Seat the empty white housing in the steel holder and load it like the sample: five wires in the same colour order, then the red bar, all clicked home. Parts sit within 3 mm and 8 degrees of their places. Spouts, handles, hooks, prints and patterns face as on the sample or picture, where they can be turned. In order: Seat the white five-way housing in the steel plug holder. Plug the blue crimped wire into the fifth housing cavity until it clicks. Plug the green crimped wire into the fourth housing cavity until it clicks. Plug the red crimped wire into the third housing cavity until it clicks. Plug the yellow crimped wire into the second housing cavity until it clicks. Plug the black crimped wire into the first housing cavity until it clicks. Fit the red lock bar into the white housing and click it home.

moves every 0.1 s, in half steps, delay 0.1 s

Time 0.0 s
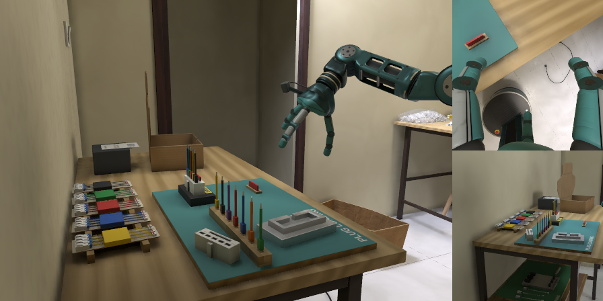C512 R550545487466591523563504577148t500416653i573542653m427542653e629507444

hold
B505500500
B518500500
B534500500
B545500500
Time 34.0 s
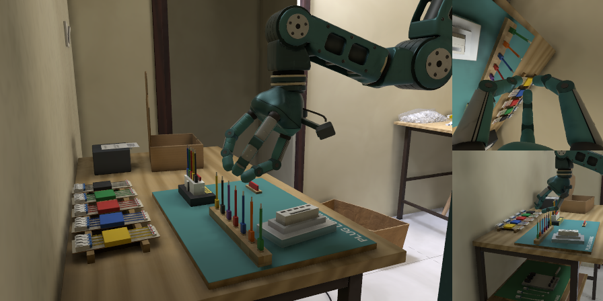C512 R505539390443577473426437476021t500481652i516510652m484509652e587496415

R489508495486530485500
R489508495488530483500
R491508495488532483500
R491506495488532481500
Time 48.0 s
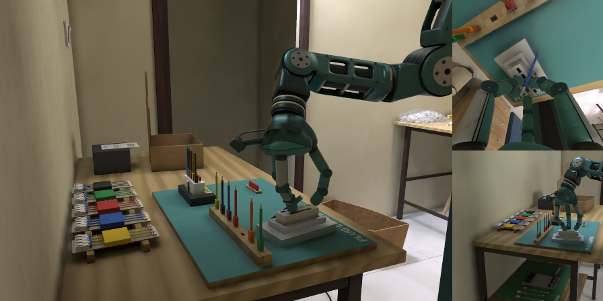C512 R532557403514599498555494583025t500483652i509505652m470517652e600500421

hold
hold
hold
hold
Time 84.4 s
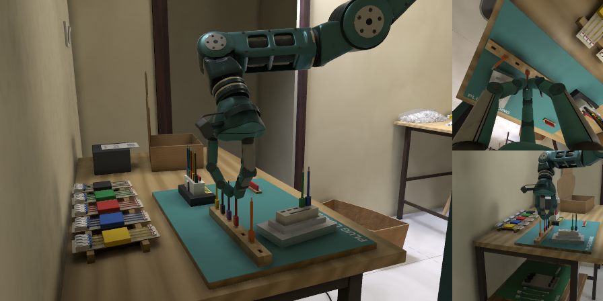C512 R504549398500600500453500589001t500490652i507504652m493504652e561480418

R510470503500518500500
R519478506500530500500m506496497
R523486506500536500500
R521490506498538500500
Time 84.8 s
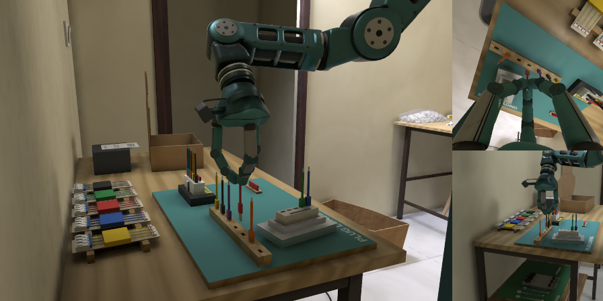C512 R508544399500600500471500596000t500491652i507504652m493504652e568486419

R521492506498538500500
R521492506500538500500
R521492506500538500500
R521492506500538500500
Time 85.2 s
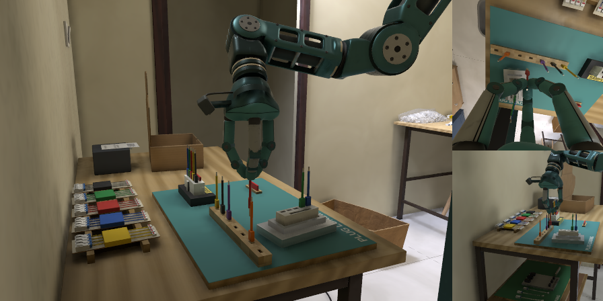C512 R512542400500600500499500600000t500491652i507504652m493504652e577492421

R523492506500538500500
R523492506500538500500
R521492506500538500500
R521492506500538500500
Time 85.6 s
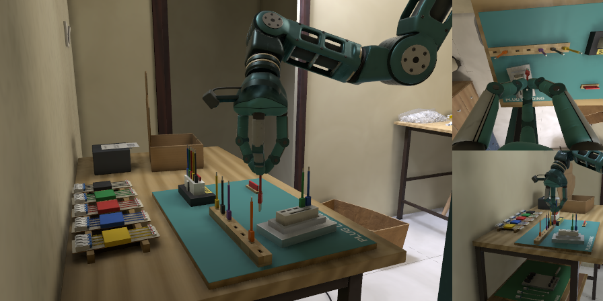C512 R516540401500600499524501597000t500491652i507504652m493504652e584495421

R521492506502538500500
R523492506502538500500
R523492506500538500500
R523492506500538500500
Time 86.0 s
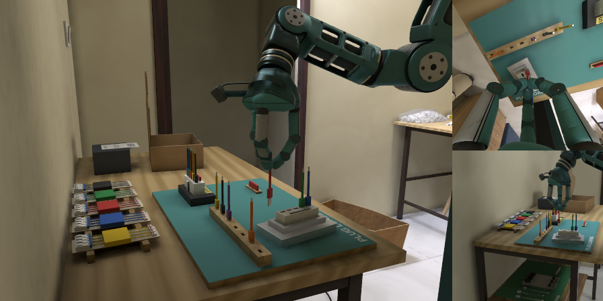C512 R521538403500600500553500585000t500491652i507504652m493504652e594499421

R524494504500536500500
R528496501500536500500
R532500501500536500500
R534502499500534500500
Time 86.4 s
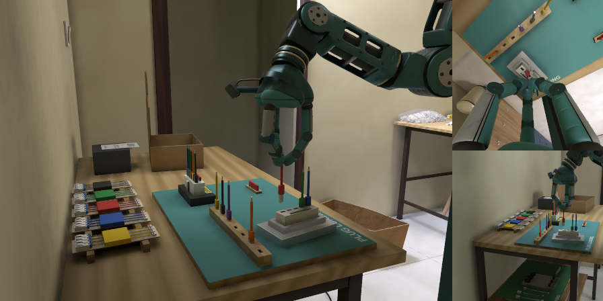C512 R527537403500600500574501567000t500491652i507504652m493504652e603501421

R530506497500524500500i495496497m505496497
R522508496i495496497m505496497
R512506497502502500500i495495497m505496497
Ri495495497m505495497
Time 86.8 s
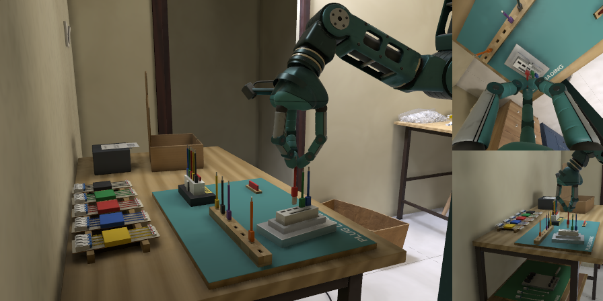C512 R532539403499600500581500558000t500491652i507504652m493504652e609502421

Ri495495497m505495497
Ri495495497m505495497
Ri495495497m505495497
Ri495495497m505495497
Ri495495497m505495497
Ri495495497m505495497
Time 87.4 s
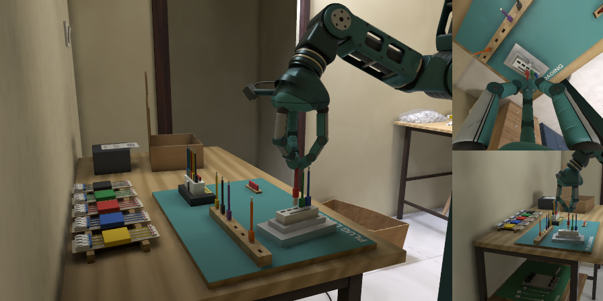C512 R532539403500600500581500559000t500491652i507504652m493504652e609502421

Rt500505498i495495497m505495497
Ri495495497m505495497
Rt500505497i495495496m505495496
R500504500i495495496m505495496
R502506500i495495496m505495496
R502510502i495495497m505495497
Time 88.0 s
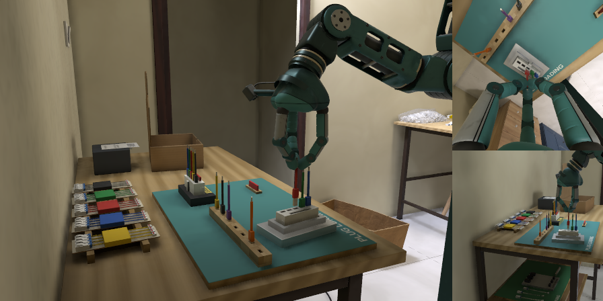C512 R532539403500600500581500559000t500491651i507504652m493504652e609502421

R500510500i495495497m505495497
R500510500i495495497m505495497
R500506500i495495497m505495497
R500504500i495495497m505495497
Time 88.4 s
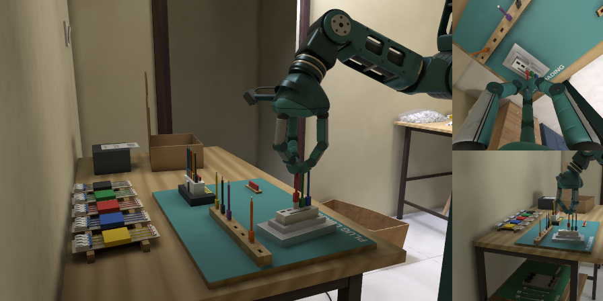C512 R532541403500600500581500559000t500491651i507504652m493504652e610502421

Ri495495497m505495497
Rt500505498i495495497m505495497
Ri495495497m505495497
Rt500504499i496496498m504496498
R500502500t500501499i499499499m501499499
R500506500t500499500i501500500m499500500
R500518500
R498530500498502498500
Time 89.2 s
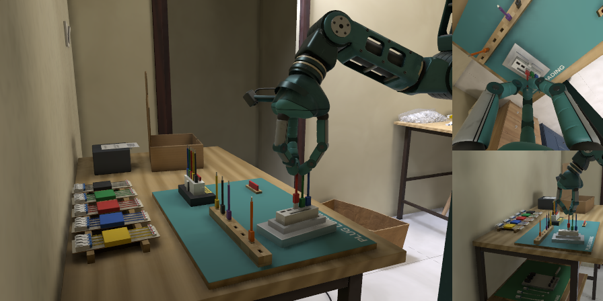C512 R532542403500600500581500559002t500490652i508505653m492505652e610502421

R498538500498506498500
R498540500
R500532498t500501499
R502522498i499499499m501499499
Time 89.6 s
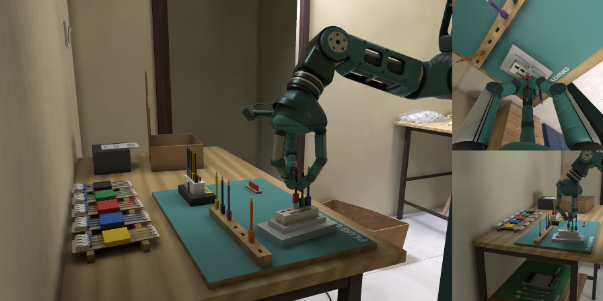C512 R532550403501600500583500556003t500490652i508505653m492505652e611502421

hold
hold
R500502500500502500500t500501500
Ri498499500
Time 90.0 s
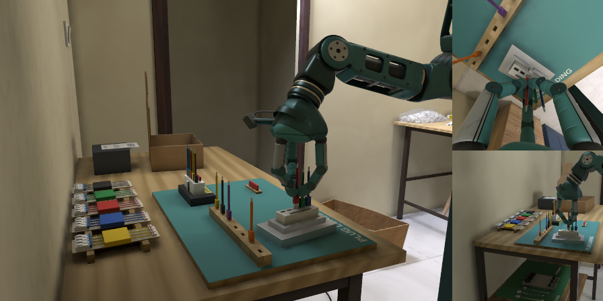C512 R532552403500600499583500556002t500490651i508505652m492505652e612502421

R500502500500500500500m502499500
hold
R500504502i497499498
R500512502t500503499i493496496m506497497
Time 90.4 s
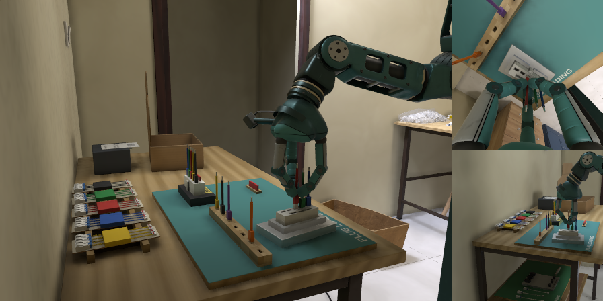C512 R532552403500600499583500556002t500490652i508505653m492505652e612502421

R502520500t500507497i489494493m510494494
R502522500t500508496i488493493m511493493
R502522500i488493493
R500520500
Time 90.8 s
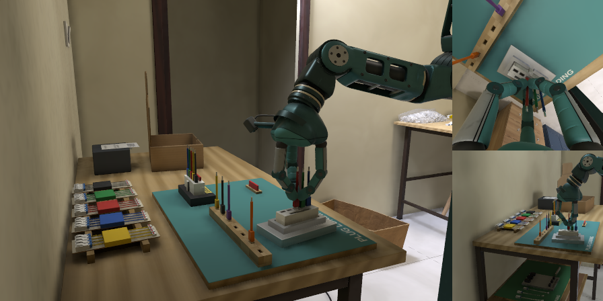C512 R533554403500600499583500556000t500492651i507504652m493504651e612502421

hold
hold
R500506500t500503498i494497497m505497497
R498500500t500501500i499500500m501500500
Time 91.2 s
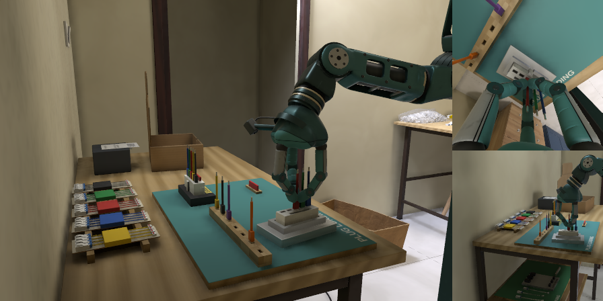C512 R533555403500600499583501556000t500492651i507504652m493504651e612502421

R498498500t500499500i501500500m499501500
R498492500t500498500i501501500m499501500
R500482500t500498500i502501500m498501500
R500468500t500497500i502501500m498501500
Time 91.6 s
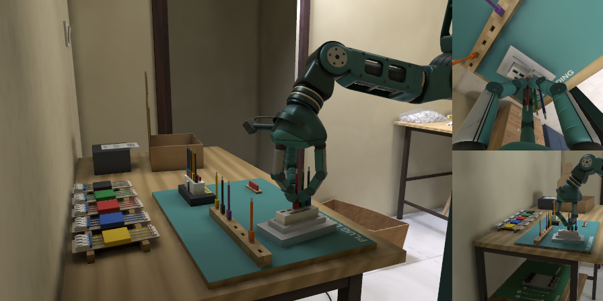C512 R532553403500600500583500556003t500490651i509505652m492505652e612503421

R500448500t500492500i507504500m493504500
R498432500i507504500
R494434503500494500500t500495501m494503501
R490448505500486500500t500498501
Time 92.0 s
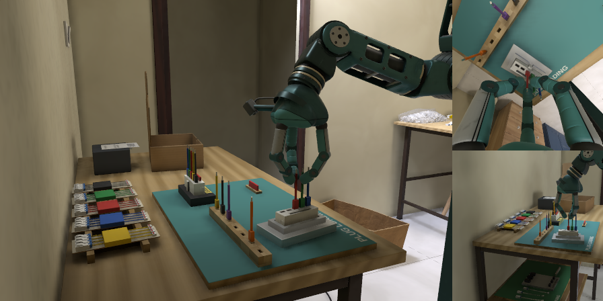C512 R532544403500600499583500556015t500483651i513508652m487508651e610502421

R481470508500476500500m498501501
R473488513500466500500
R471498513500462502500
R471502515500462502500
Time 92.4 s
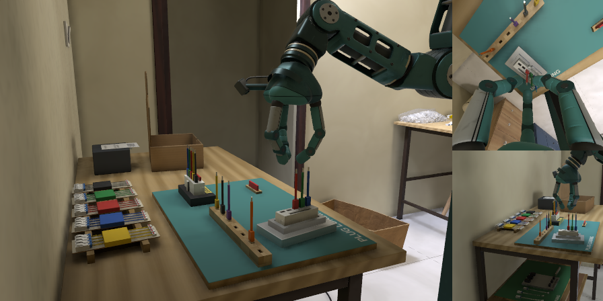C512 R528536405499600499570501572021t500481652i516509652m484509652e601501421

R471504515500462502500
R471504515500462502500
R471504513500462502500
R471506513500462502500
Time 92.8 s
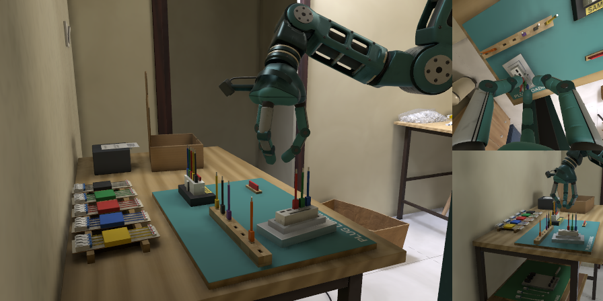C512 R522537408498600499547502588021t500481652i516509652m484509652e593499423

R471506513502462502500
R471506513502462502500
R471506515502464502500
R471506515500464502500
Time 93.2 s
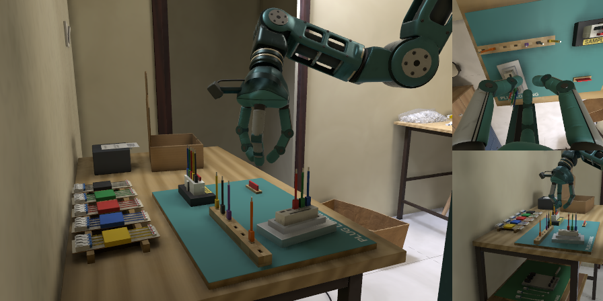C512 R515538411497600500520501598021t500481652i516509652m484509652e584495424

R471504515502462502500
R471504513502462502500
R471506513502462502500
R471506515502462502500
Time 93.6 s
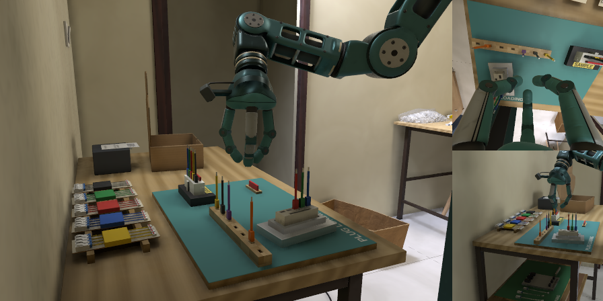C512 R509539414495600500492500600021t500481652i516509652m484509652e574490426

R471506515502462504500
R471506513502464504500
R471506513502464502500
R471506515502462502500
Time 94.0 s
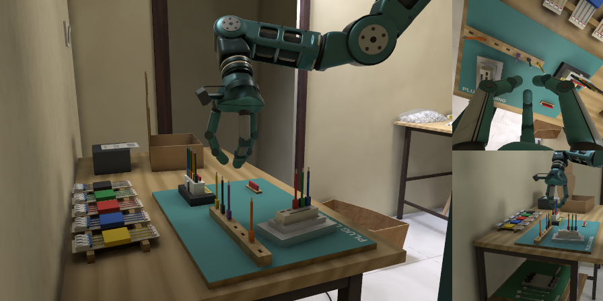C512 R503541417493600500465498594021t500481652i516509652m484509652e565483427

R471508515504462502500
R473510513504464502500
R479512508502472502500
R486512505502482502500
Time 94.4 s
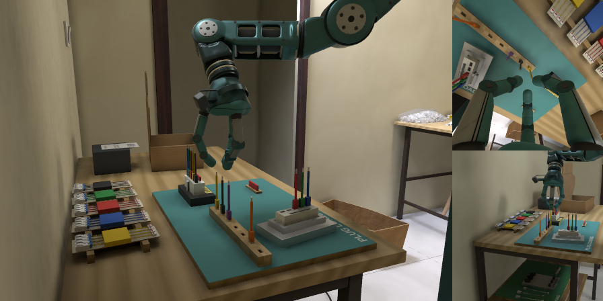C512 R498543419493600500444496583021t500481652i516509652m484509652e557475428

R494506503502490502500
hold
R500500500500500500500
hold
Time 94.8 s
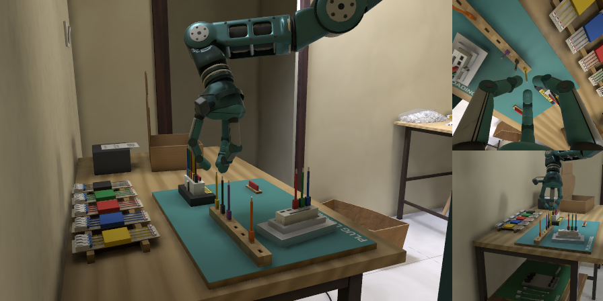C512 R496544420492600500436494577021t500481652i516509652m484509652e554471428

hold
hold
hold
R500512502t500503500i498499500m502499500
R500522502498500500500t500505500i496498500m504498500
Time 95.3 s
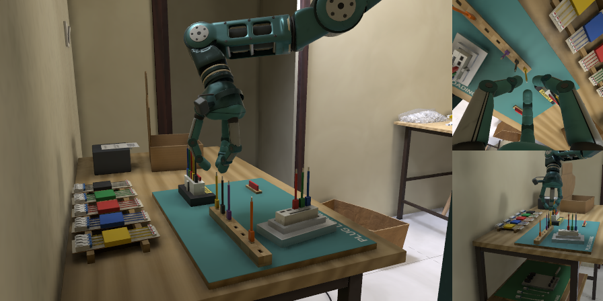C512 R496544420492600500437494577021t500481652i516509652m484509652e553471428

R500524502t500505500m504497500
R500522500t500505500i496498500m505497500
R500516500t500505500i496498500m505497500
R500508500t500505500i496498500m505497500
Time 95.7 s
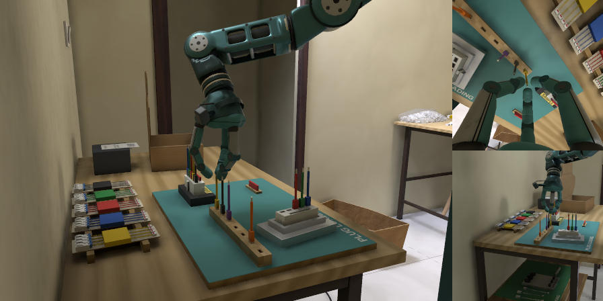C512 R496550421492600499437495577010t500487653i512507652m488507653e551468429

R500504500t500505500i496497500m505497500
Rt500505500i496497500m505497500
R500500500t500505500i495497500m505497500
Rt500503498i496498497m504497497
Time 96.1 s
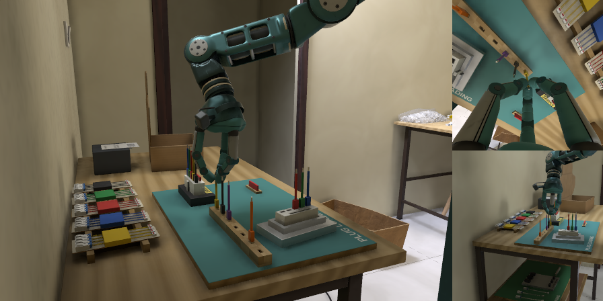C512 R496550421492600500436495577001t500492653i509505653m492504654e550467429

R500498500t500504497i493496495m507496495
R500484500500502500500t500505496i492496494m508496494
R502468498502504500500
R513470491508516501500i493496496m507496496
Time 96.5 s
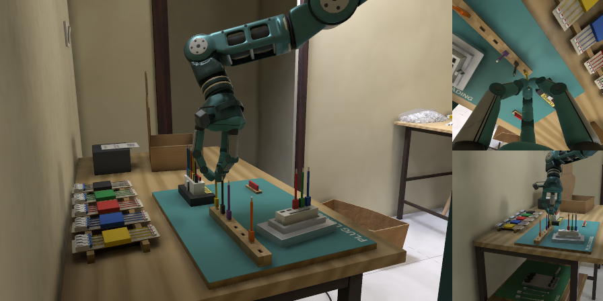C512 R496548421492600500437495578000t500493652i508505652m493504653e553471428

R524480481512528501500
R532488477514536501500
R528490477514536503500
R528492479514536503500
